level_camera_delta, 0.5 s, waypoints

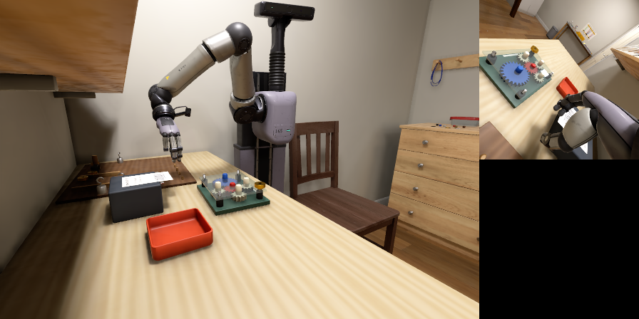R -192 153 634, 0 100 -1, 44 -1 -90, 41, tips 12 12 104, 20 66 105, 5 66 105, -8 34 55. Base. Camera 1043, 0 25 97, 100 0 0

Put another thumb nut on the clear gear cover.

R328520630501575500500t499500500i500500500m500501500r500500500
